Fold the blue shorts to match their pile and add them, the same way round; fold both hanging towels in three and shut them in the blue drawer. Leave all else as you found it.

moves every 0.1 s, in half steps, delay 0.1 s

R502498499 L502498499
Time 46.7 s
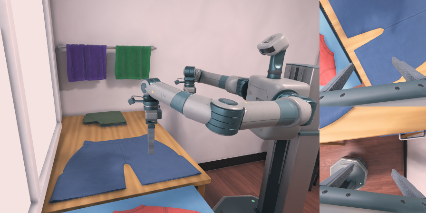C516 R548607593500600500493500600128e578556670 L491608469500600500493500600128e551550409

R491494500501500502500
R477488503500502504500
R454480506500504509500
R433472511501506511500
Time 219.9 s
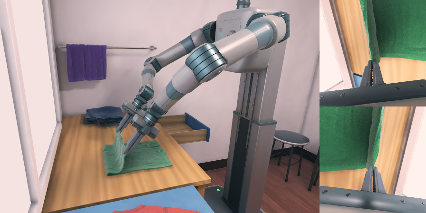C516 R444618528441579482425439477004e490534619 L463618467441578481575562524003e536512422

R539550513494500519500 L541552512494500519500
R537550510494500519500 L538552512493500517500
R534550509494500519500 L533550512495500516500
R529548507493500517500e535544497 L528548510495500516500
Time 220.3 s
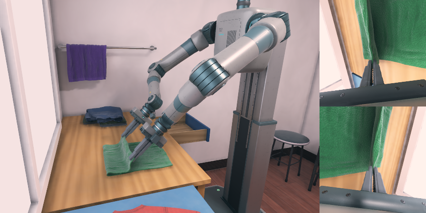C516 R450627530433572479432430479004e497543621 L470627469433571479568570522003e540524425

R524542507494498514500 L523542508496500514500e530562518
R519536506497498511500 L519536506497500511500e536560513
R512524505 L513522502e529544507
R505510502500500504500
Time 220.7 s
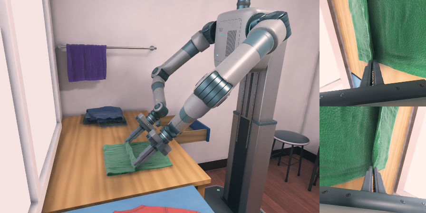C516 R455635531428565477438424480004e502550621 L473635471428565477562576520003e545534427

R503502501
hold
hold
hold
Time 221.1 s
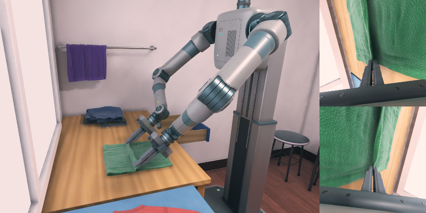C516 R455637532427564477439423480004e503551621 L474637471427564477561577520003e548537427

hold
hold
R500496500
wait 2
R498494501498500501510 L499496498500500500507
R497490499498500501517 L496492497498500501518
R495488498 L495490498
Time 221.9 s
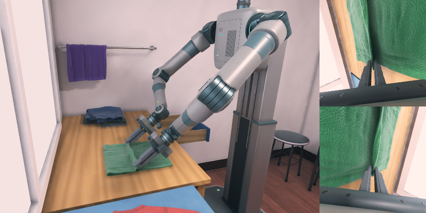C516 R455636532427564477439423480021e503551621 L474636471427564477561577520021e548537427

R495488498500502500500 L495490498
L496492500500502500500
hold
hold
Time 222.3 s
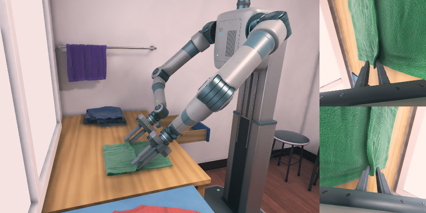C516 R454635531427564477439423481021e503550621 L473635471427564476561577519021e547536427

hold
R516492505499500498503 L516492505
R530488509501500497504 L530486509501500497504
R547484516502498495500 L546482514502500495500
R555480518502498492504 L554478517504498491504
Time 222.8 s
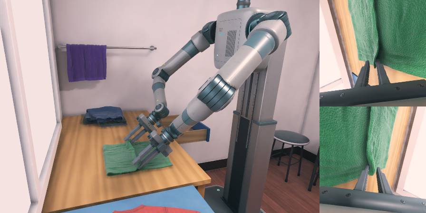C516 R456634532427565477438424481025e503550622 L475634471427564477562576519025e548536426

R561480522505500484500 L560480520506498486500e501480481
R565480520507500476504 L564480523508500477504e494470480
R566480522510500472500 L566480526509500470500
R568480521511500469504 L566480526510500468503
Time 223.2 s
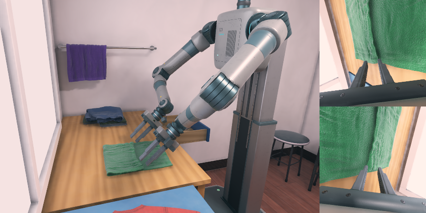C516 R465631535433571478432429479033e503548626 L484631474432571479567571522033e548533423

R568482521512500467500e478470509 L566480526511500465500
R566484522512500467500e476468506 L565484524512500467500
R563490521511500465500 L561490525512500467500
R558498519512500467500 L558498524512500467503
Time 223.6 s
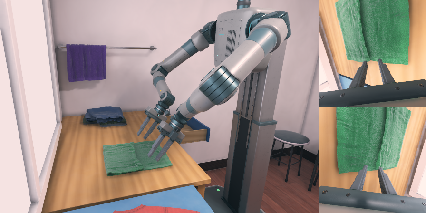C516 R476628538447583483421444475037e500544629 L495628478447583483579555525036e547527420

R553506519511500465500 L551506520511500465500
R550512517512500467503 L551512519511500465500e484474499
R547516516511500465500 L547518516511500465500
R546518514512500467500 L545518517512500467500
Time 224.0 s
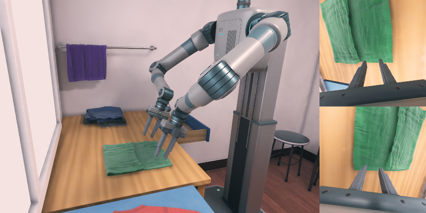C516 R485629541464593488411463472040e497541629 L504629482464593489589537528039e545523418

R541518514510500468500 L540518515510500468500
R539516513509500470500 L538516516509500470500
R533514512507500476500 L533514514509500475500
R529510507508500480500 L528510510508500480500
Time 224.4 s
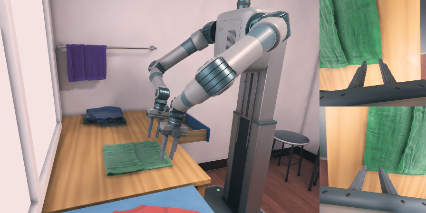C516 R491632544480598494407479471040e496539628 L510632484481598494593520529039e543521419

R519506506 L519506506
L511502503
hold
hold
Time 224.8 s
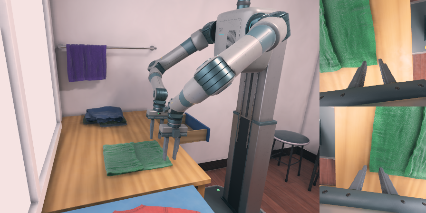C516 R495634545491600497405491470040e495539627 L514634486491600497595509530039e543521420

hold
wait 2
R500508500 L502506499
R499516498 L502514499
R496522497 L500522500
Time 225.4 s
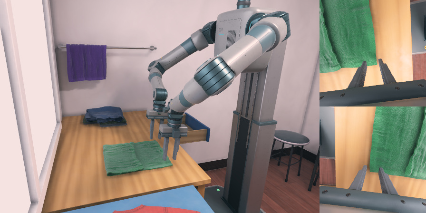C516 R495635545491600497405491470040e495539627 L514635486491600497595509530039e543521420

R496522497 L500524500
R496522497 L500524500
R497522499499500498500 L501522497499500498500
R499514498 L502514499
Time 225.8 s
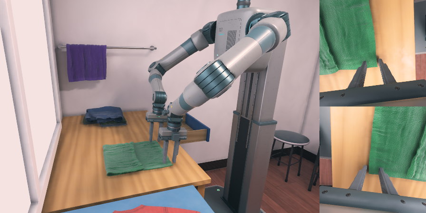C516 R495639544491600497405491470040e496541626 L514639486492600497595509530039e543523421

hold
hold
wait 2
R501502502 L501500502
R500504500 L501502502
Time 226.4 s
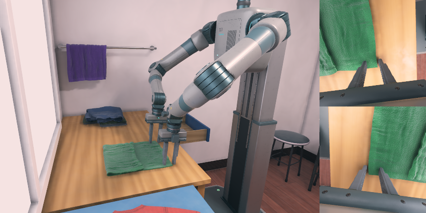C516 R494640544492600497405492470040e497542625 L514640485492600497595508530039e543525422

R500506500 L500504500
R502504499 L502506499
R503504501 L502506499
R503506501
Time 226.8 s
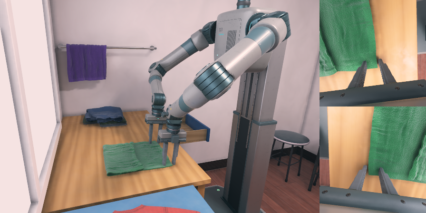C516 R494641544492600497405492470040e497542625 L513641485492600497595508530039e543525422

L502506499
R503504501
hold
hold
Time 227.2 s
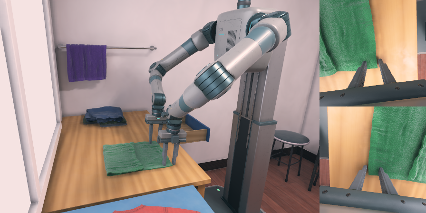C516 R494641544492600497405492470040e497542625 L514641485492600497595508530039e543525422

R500504500501500502495 L500504500499500503496
R499504498499500503490 L499504498499500503491
R496504497 L496504497
R496504497499500503495 L494504497499500503494
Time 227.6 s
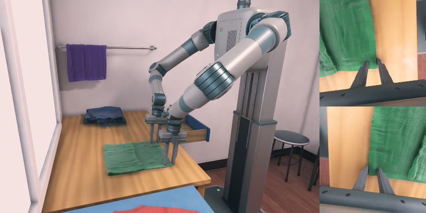C516 R494641544492600497405491470030e497542625 L514641486492600497595508530030e543525422

R495504498497500504500 L494504497498500505500
R495504498498500505495 L494504497498500505495
R492504498498500505500 L494504497497500506500
R495504498498500505495 L494504497497500506495
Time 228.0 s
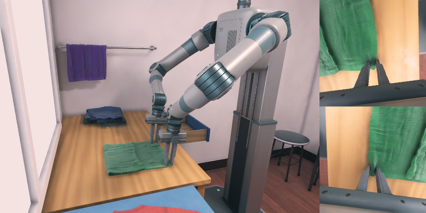C516 R493641544490599497405489470021e497542625 L513641485490599497595511530020e543526422

R492504498497500506500 L494504497498500508500
R495502498498500508495 L494504497498500508496
R495502498497500511500 L492504498498500510500
R496502497497500511497 L494504497497500511497
